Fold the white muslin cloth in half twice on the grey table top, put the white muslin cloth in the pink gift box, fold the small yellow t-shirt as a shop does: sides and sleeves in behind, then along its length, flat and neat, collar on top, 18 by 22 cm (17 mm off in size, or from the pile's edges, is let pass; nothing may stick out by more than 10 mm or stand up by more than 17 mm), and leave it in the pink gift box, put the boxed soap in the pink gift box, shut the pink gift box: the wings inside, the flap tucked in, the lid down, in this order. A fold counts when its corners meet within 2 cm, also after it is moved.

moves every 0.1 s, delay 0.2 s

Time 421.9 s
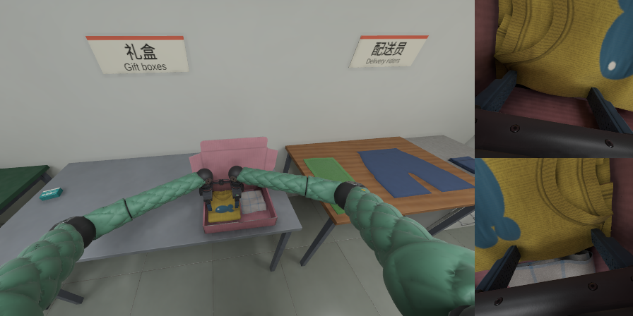C539 R496702400496600499486500599100e608622343 L458702395503600501513500401100e364630309

R501503499500500500496 L500502499
R500502499500500500490
R500502499501500500503
hold
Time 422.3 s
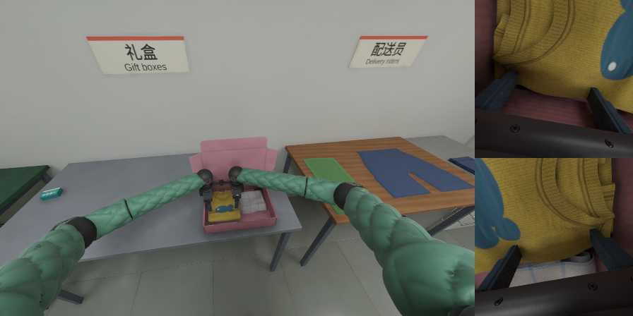C539 R496703400496600498487501599091e608622343 L459703395504600500513500401100e364631310

hold
hold
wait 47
R501497499 L500496499
R501491499 L500491499
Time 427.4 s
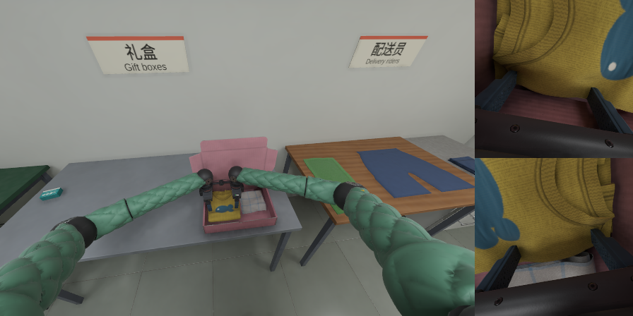C539 R496703400496600499487501599099e608622343 L459703395504600500513500401100e364631310

R500486499 L500485499
R500482499 L500482499
R501484498 L501484499
R501490496 L502490496
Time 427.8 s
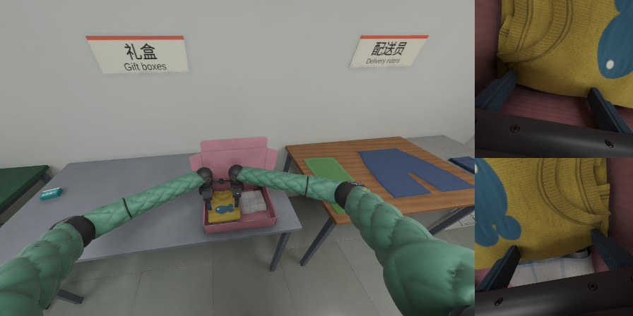C539 R496698400496600499487500599100e609621343 L458698395503600501513500401100e363629310

R502496487 L502495487
R503498480 L503499479
R503501483 L502501483
R501502493 L501502493
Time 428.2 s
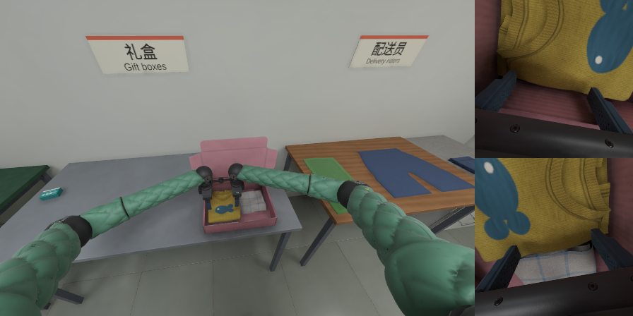C539 R496696396496600500487500599100e610620342 L459696391503600501513500401100e362629309

R500507498 L500506499
R500510500 L501511500
R500511499 L500511500
R500509499 L500509499
